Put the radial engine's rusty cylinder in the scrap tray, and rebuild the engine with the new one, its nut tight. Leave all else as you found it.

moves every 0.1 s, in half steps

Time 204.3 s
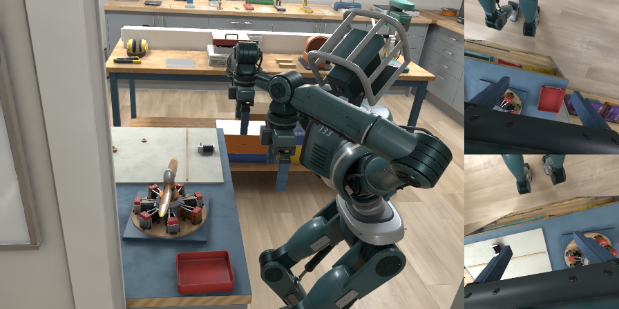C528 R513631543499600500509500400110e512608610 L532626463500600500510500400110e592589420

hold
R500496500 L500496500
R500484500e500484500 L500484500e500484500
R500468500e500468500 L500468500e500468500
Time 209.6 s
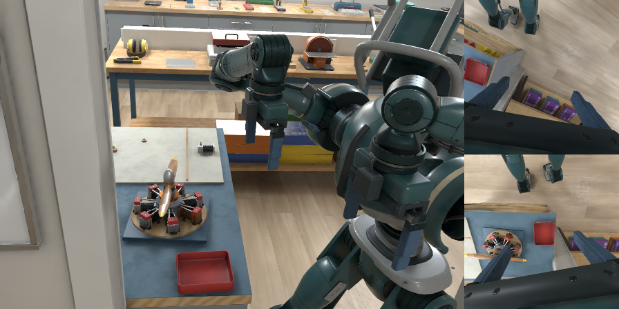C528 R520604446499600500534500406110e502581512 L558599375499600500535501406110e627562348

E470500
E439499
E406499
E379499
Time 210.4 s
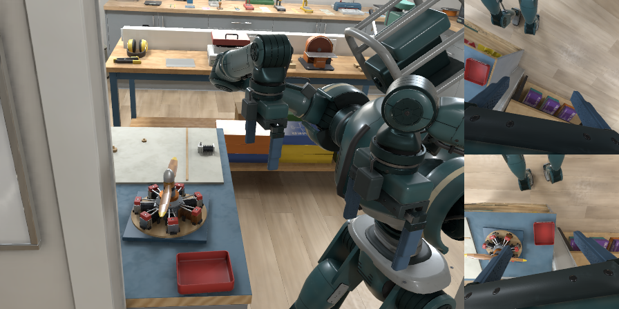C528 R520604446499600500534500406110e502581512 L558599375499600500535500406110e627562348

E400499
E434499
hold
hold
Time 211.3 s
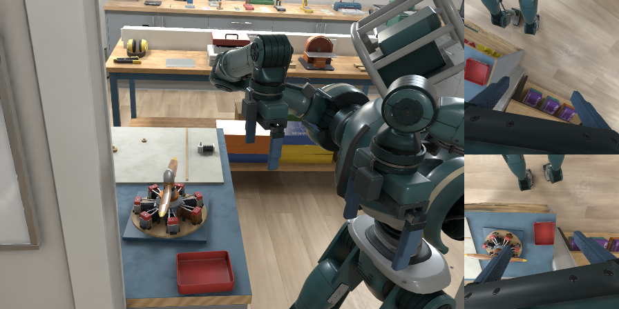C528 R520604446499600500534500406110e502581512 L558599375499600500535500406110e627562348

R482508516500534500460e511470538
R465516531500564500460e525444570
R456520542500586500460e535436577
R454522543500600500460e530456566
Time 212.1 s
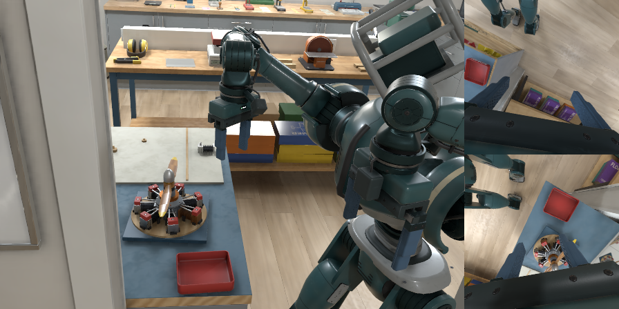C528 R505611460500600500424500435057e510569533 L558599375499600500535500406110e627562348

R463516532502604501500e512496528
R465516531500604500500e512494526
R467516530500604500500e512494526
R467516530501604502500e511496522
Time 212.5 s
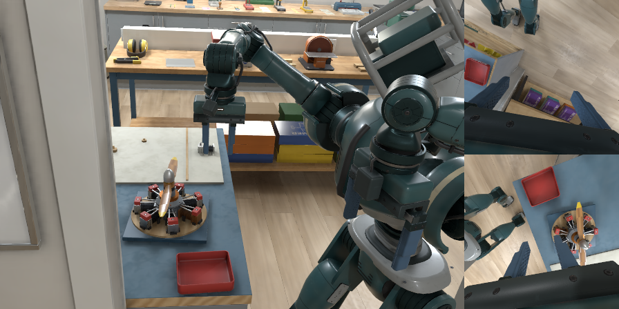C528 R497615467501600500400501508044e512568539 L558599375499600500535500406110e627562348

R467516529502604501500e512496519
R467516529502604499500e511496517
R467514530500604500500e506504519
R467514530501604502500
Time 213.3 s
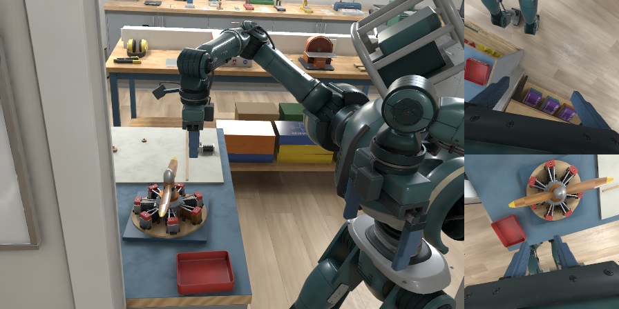C528 R482622480501600500509500600044e515569547 L558599375499600500535500406110e627562348

R466516533500604500500
R463518532501604502500e500510513
R462520532501604502500e496518514
R460524535500606500500e492526515
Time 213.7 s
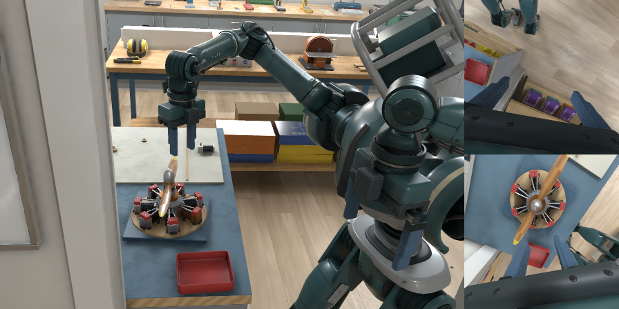C528 R474626487500600499577500564044e515570549 L558599375499600500535500406110e627562348

R461530537500606500500e493524512
R463536536502602499500e494518508
R471542527502588499500e490526509
R478542519500572500500e490526507
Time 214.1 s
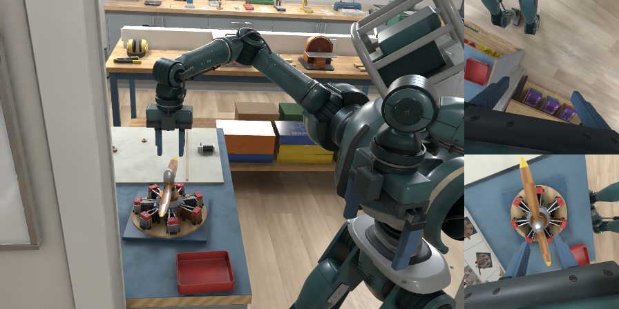C528 R466633494500600499600500495044e514575552 L558599375499600500535500406110e627562348

R488528510500542500500
hold
hold
hold
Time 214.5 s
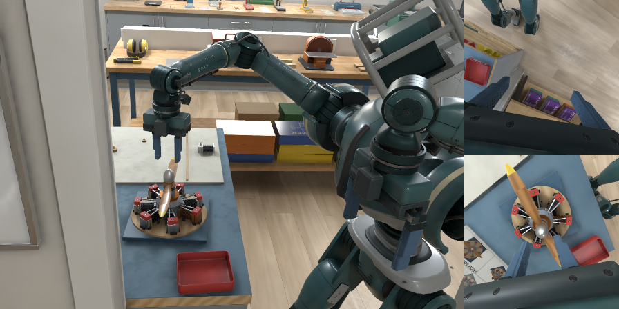C528 R465637495500600499597500476044e513577552 L558599375499600500535501406110e627562348

R502518501
R502538501
R502552501
R502554501
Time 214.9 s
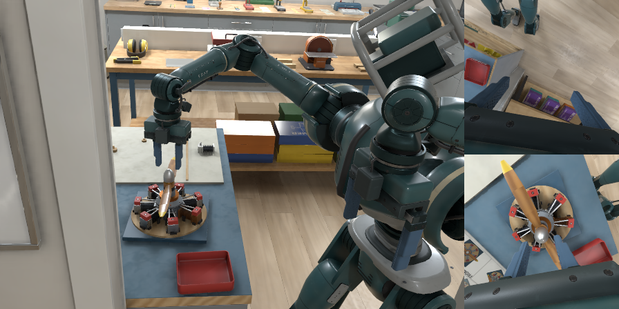C528 R465644495500600499597500477044e512579553 L558599375499600500535500406110e627562348

R502548501
R502538499
R500522500
hold
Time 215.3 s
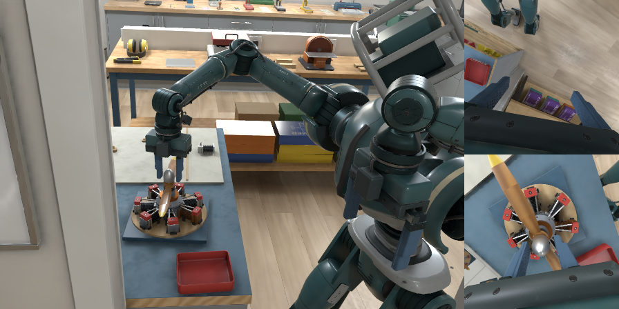C528 R465652495500600499597500477044e511582553 L558599375499600500535500406110e627562348

hold
R500498500501500502460
R500498500500500500460
R500500500500500500460
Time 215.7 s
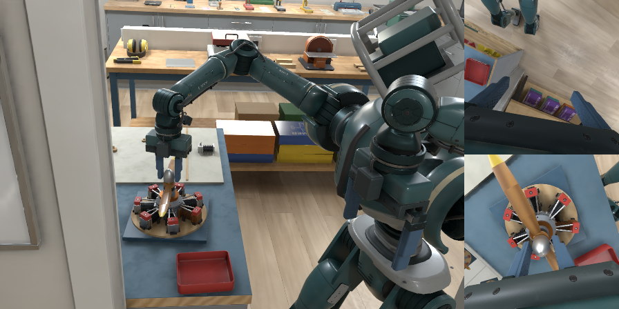C528 R465652495500600499597500477033e511582553 L558599375499600500535500406110e627562348

R500500500500500500467
hold
hold
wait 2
R502500499500452500500
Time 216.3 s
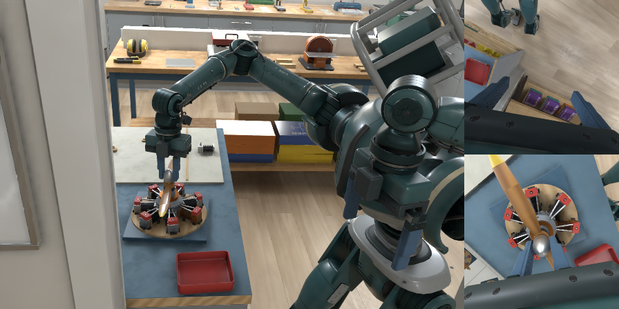C528 R465652495500600499597500477028e511582553 L558599375499600500535500406110e627562348

R502500499500404500500
R500500500500384500500e493526506
R500500500500382500500
R499500498498382499500
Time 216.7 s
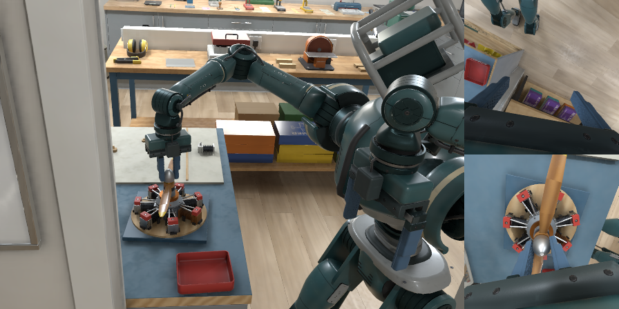C528 R465652496500600500586500552028e510587554 L558599375499600500535500406110e627562348

R499500498499384498500
R499500498500386500500
R499500498498386501500e498504499
R499500498498384499500
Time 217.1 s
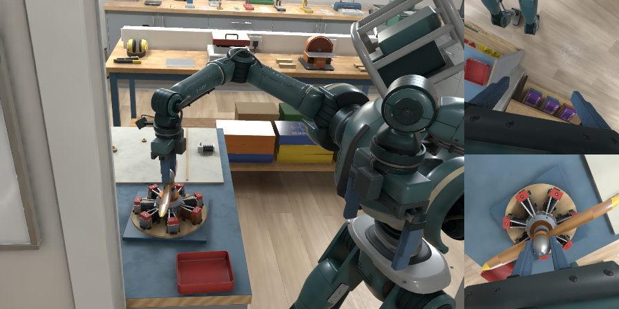C528 R465652496501600500516500599028e510589555 L558599375499600500535500406110e627562348

R499500498500384500500
R499500496498384501500
R499500496498384499500e498506499
R499500496498384501500
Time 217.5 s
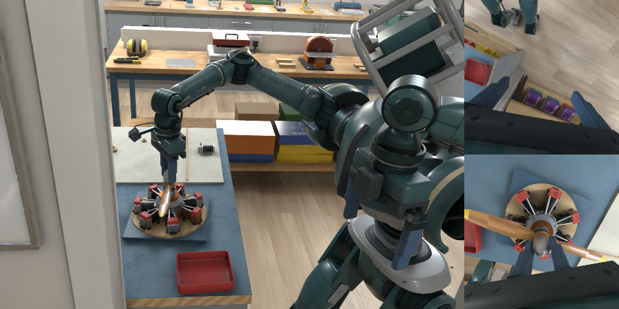C528 R465652496500600501435500576028e509591555 L558599375499600500535500406110e627562348

R499500496498386499500
R499500496498386499500
R501500496498384499500e501504502
R501500496498384499500
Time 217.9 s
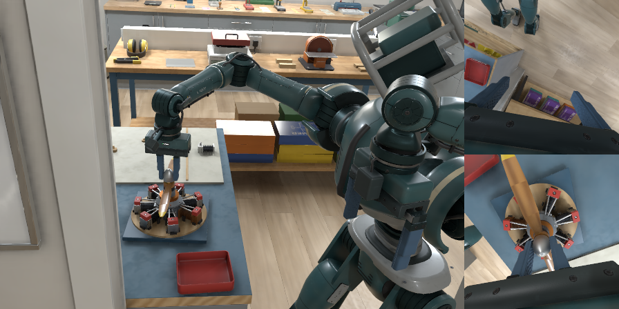C528 R465652496500600501400500500028e509592555 L558599375499600500535500406110e627562348

R501500496498384499500
R501500496498384499500e498504499
R501500496499384498500
R501500496499384498500
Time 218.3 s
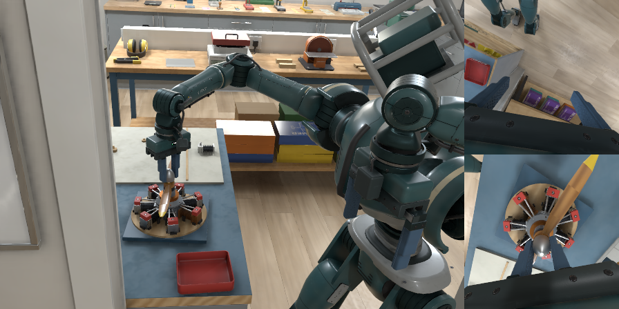C528 R465651496499600501435500424028e509593556 L558599375499600500535500406110e627562348

R503500495499384498500
R503500495499384498500e501504502
R503500495499384498500
R503500497499384498500
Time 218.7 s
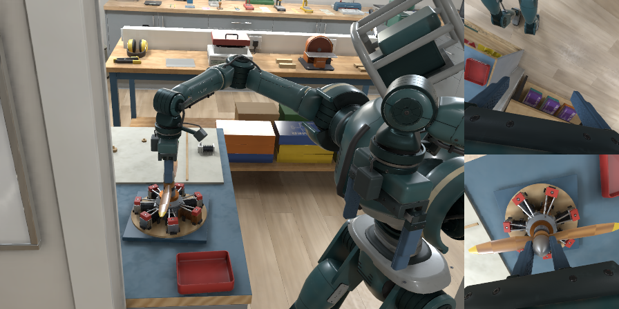C528 R465651496498600500516500401028e509595556 L558599375499600500535500406110e627562348

R503500497499392498500
R503500497499432498500
hold
hold
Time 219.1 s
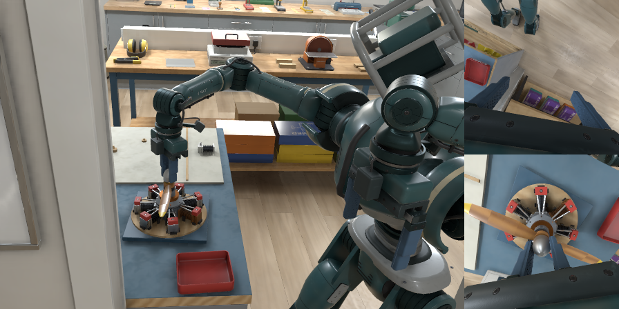C528 R465651496499600499563500422028e509596557 L558599375499600500535500406110e627562348

hold
R500500500500500500500
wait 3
R500500500500500500514
R500500500500500500507
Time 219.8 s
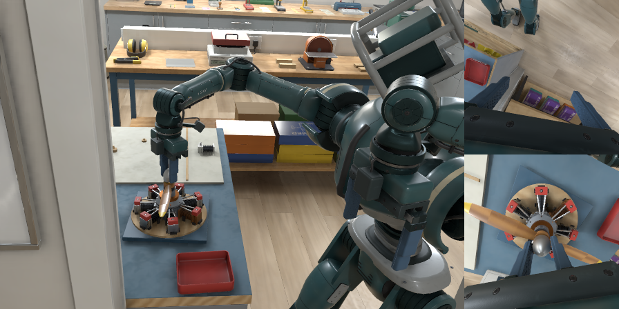C528 R465651496499600499563500423036e509596557 L558599375499600500535500406110e627562348

hold
hold
R502500499500518500500
R501500498501562498500
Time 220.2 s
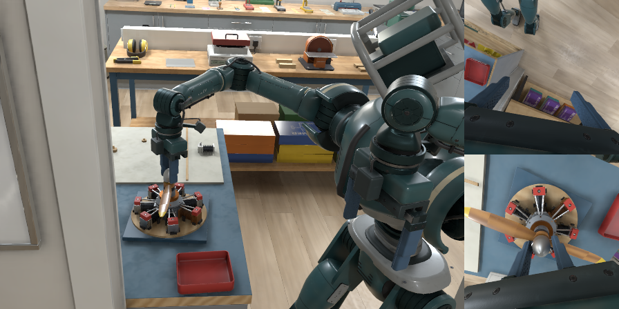C528 R465651496499600500554500416036e509596557 L558599375499600500535500406110e627562348

R501500498501596498500
R499502498500608500500
R500500500501612502500e502492501
R501500502500612500500
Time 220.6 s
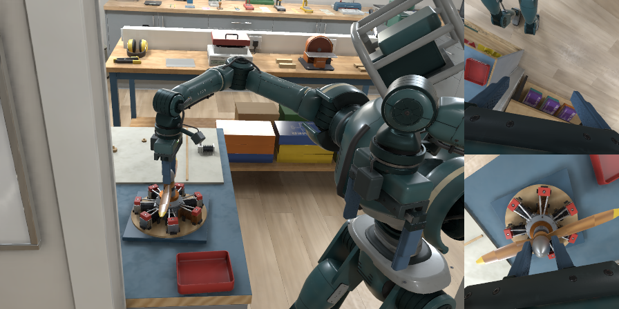C528 R465651495499600500476500403036e509596556 L558599375499600500535500406110e627562348

R500500500500612500500
R500502500500612500500e499494496
R500500500500612500500
R500498500500612500500
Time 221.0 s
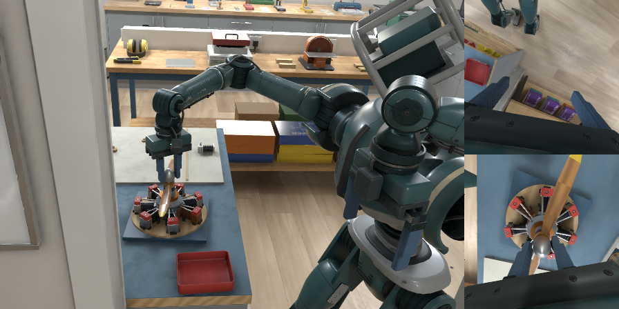C528 R465652495500600501411500454036e509594556 L558599375499600500535501406110e627562348

R500500500500612500500e499492496
R500500500500610500500
R500500500500610500500
R500500500502612499500
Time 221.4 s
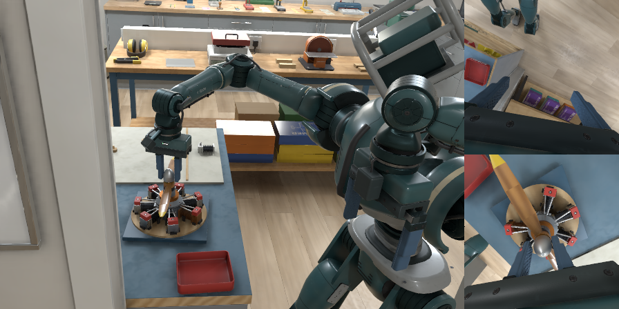C528 R465652495500600501406500534036e509593555 L558599375499600500535500406110e627562348

R498500501502612499500e501490498
R500500500500612500500
R500500500500612500500
R500500500500612500500
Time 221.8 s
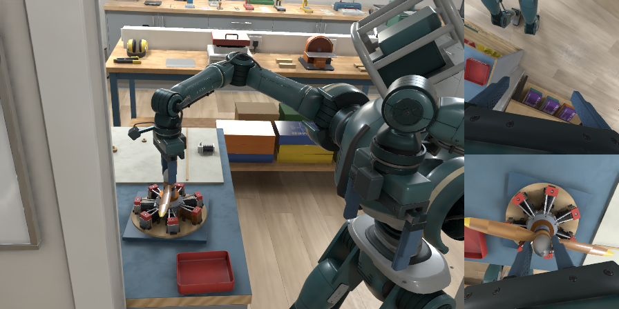C528 R465652495501600500463500593036e509592555 L558599375499600500535501406110e627562348

R500500500501612502500e501488498
R500500500502610499500
R500498500502610499500
R500500500500612500500
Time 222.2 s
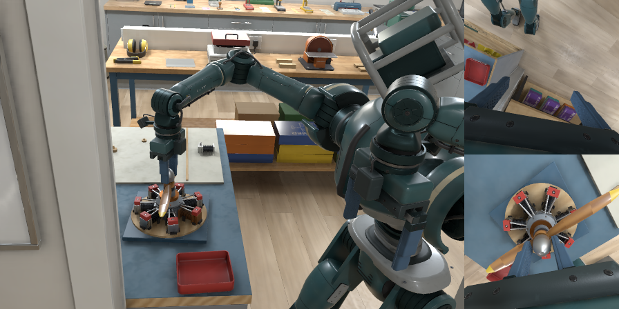C528 R465652495501600500544500590036e509590555 L558599375499600500535500406110e627562348

R500500500500612500500
R500500500500612500500e501488498
R499500498500594500465
R500500500500552500500
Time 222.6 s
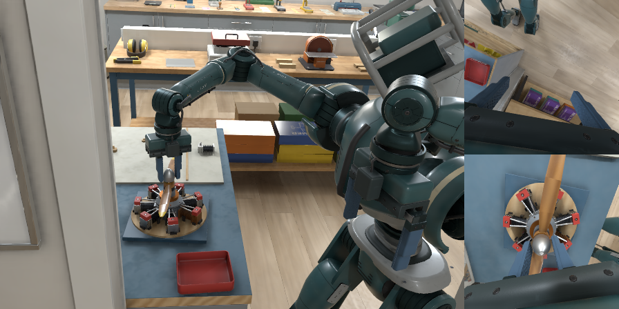C528 R465652495500600499593500537036e510588555 L558599375499600500535500406110e627562348

hold
hold
hold
hold
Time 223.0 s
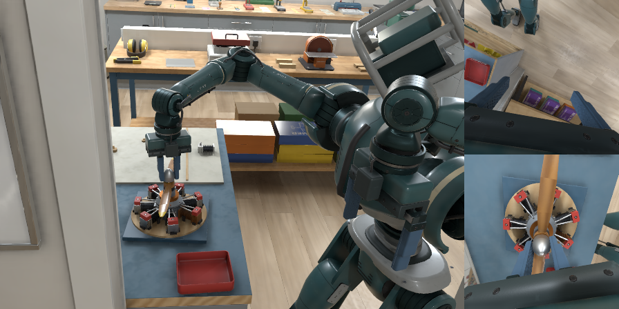C528 R465652495500600499594500535029e510588555 L558599375499600500535500406110e627562348

hold
hold
R500500500500482500500
R500500500500438500500
R500500500500402500500
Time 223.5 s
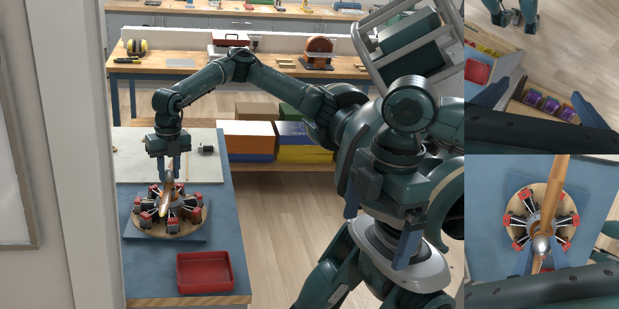C528 R465652495500600499585500553028e510589555 L558599375499600500535500406110e627562348

R500500500500390500500
R500500500500388500500e499500498
R499500498500388500500
R499500498500386500500
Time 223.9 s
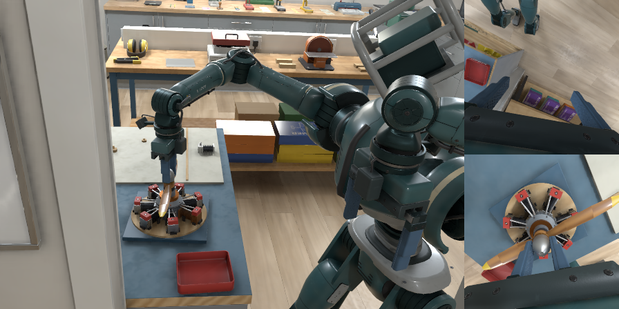C528 R465651495501600500517500598028e510590555 L558599375499600500535501406110e627562348

R499500498498386501500
R499500498498386501500
R499500498500388500500e498506499
R499500496498388501500
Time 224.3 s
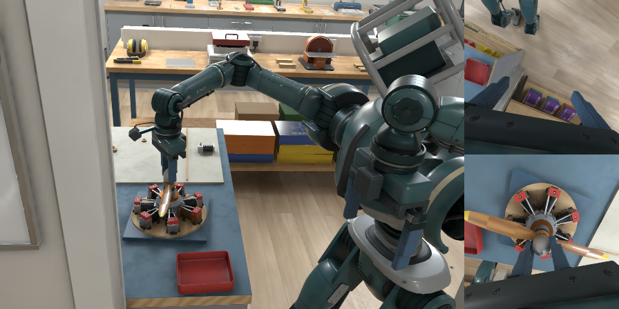C528 R465651496500600501438499578028e509592555 L558599375499600500535500406110e627562348

R499500496498386499500
R499500496498386499500e500502500
R499500496498386499500
R501500496498386499500
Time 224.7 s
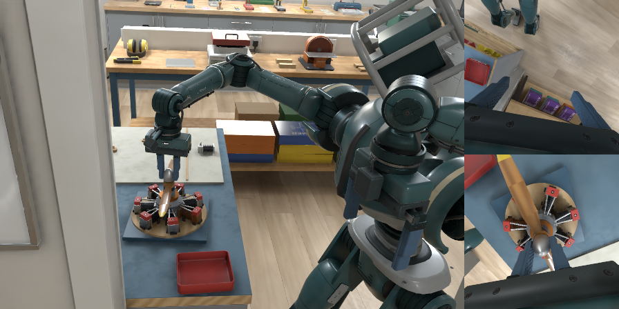C528 R465651496500600501400500505028e509593555 L558599375499600500535500406110e627562348

R501500496498388499500
R501500496498388499500e501502502
R501500496499386498500
R501500496499386498500
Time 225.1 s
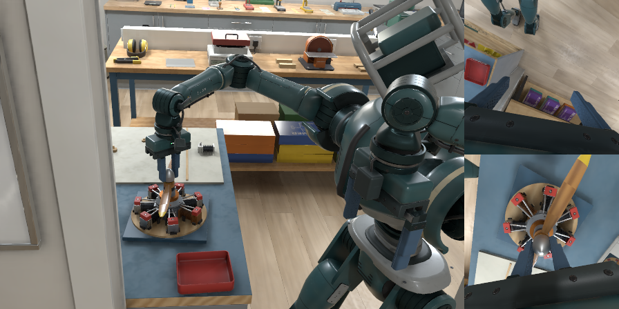C528 R465651496499600501430500428028e509594556 L558599375499600500535500406110e627562348

R501500496499386498500
R503500495499386498500
R503500497499386498500e500500500
R503500497499386498500
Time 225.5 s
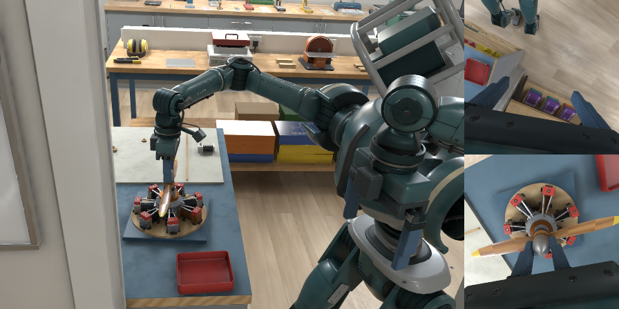C528 R465651496498600500508500400028e509596556 L558599375499600500535500406110e627562348

R503500497499388498500
R501500498499406498500
R501500498499448498500
hold
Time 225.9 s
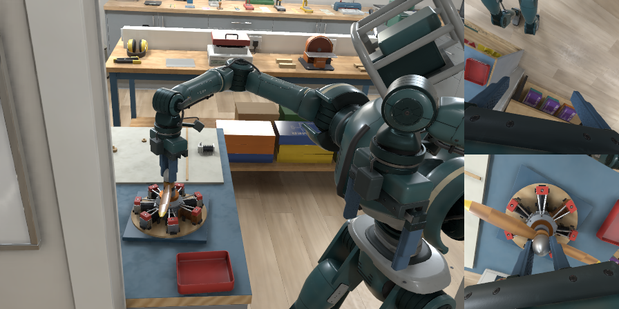C528 R465651495499600499566500425028e509597556 L558599375499600500535500406110e627562348

hold
R501500498500498500514
R501500498500498500508
hold
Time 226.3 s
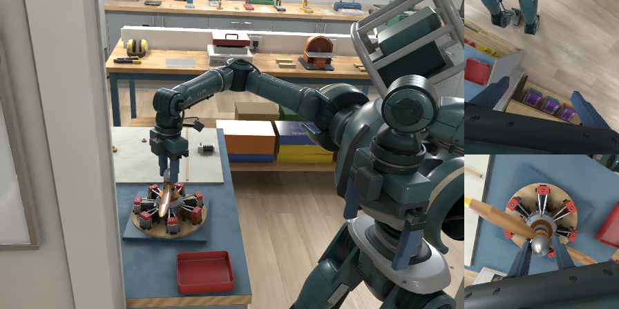C528 R465651495499600499568501426036e509597556 L558599375499600500535500406110e627562348

R501500502499502498500
R501500502499504498500
R500500500500538500500
R500500500502582499500e499492496
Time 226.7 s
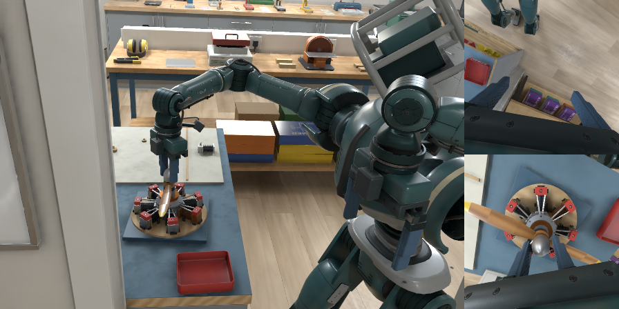C528 R465651495499600499558500419036e509597556 L558599375499600500535500406110e627562348

R500500500502606499500
R500500500500612500500
R500500500500614500500e502490499
R500500500500614500500
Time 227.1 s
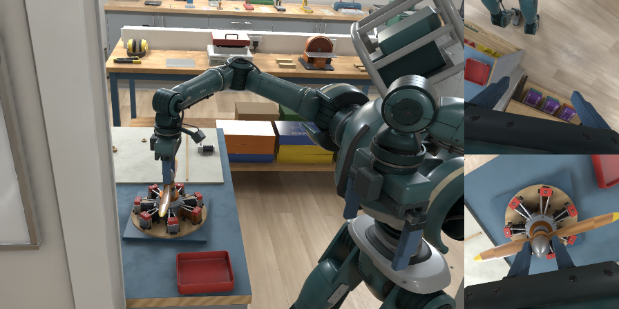C528 R465651495500600500480500402036e509595556 L558599375499600500535500406110e627562348

R500500500500614500500
R501500502500612500500
R501500502502612499500
R500500500502612499500e502490499
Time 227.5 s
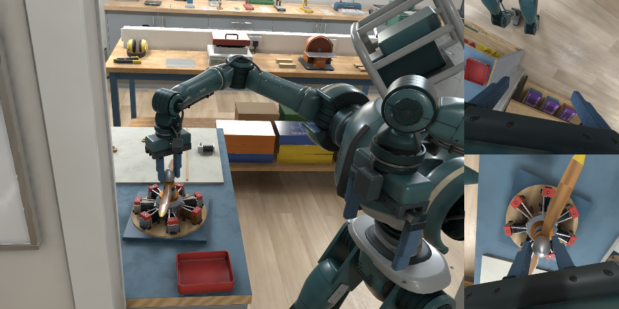C528 R465651495500600501413500450036e509595556 L558599375499600500535500406110e627562348

R500500500500614500500
R500500500501614502500
R500500500500612500500
R500500500500612500500e501490498
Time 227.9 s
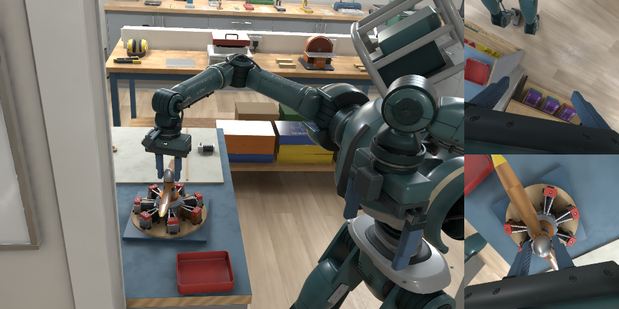C528 R465651495500600500405500532036e509593555 L558599375499600500535500406110e627562348

R500500500500612500500
R500498500502612499500
R500500500502614499500
R500500500500614500500
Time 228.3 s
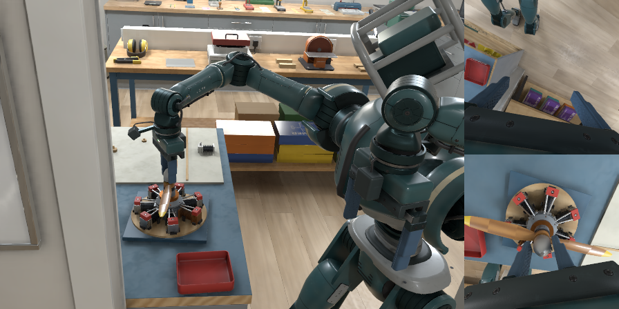C528 R465651495501600500462500592036e509592555 L558599375499600500535501406110e627562348

R500500500500612500500e502490499
R500500500500612500500
R499500498502612499500
R500500500502612499500
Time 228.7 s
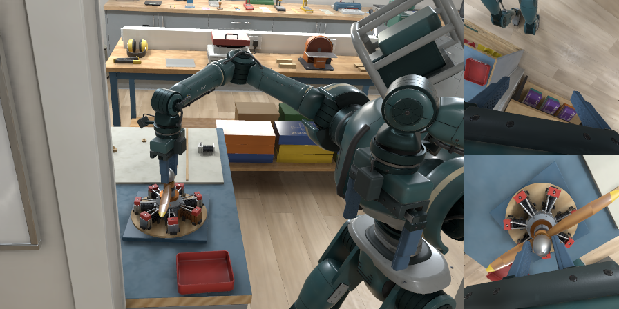C528 R465651495501600499543500590036e510590555 L558599375499600500535500406110e627562348

R500500500502612499500e501490498
R500500500500610500464
R500500500501576502500
R500500500500530500500
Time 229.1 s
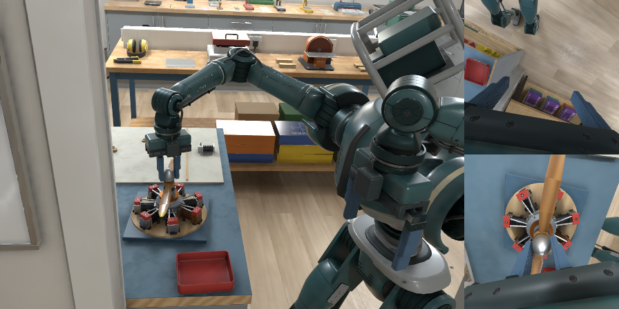C528 R465651495500600499593500537030e510589555 L558599375499600500535500406110e627562348

R500500500500506500500
R500500500500498500500
R500500500500462500500
R500500500500416500500
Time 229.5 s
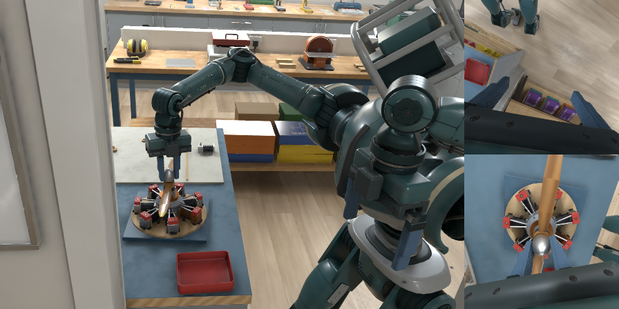C528 R465651495500600499589500545029e510589555 L558599375499600500535500406110e627562348

R500500500500392500500e497502497
R500500500500388500500
R500500500500386500500
R498500499500386500500
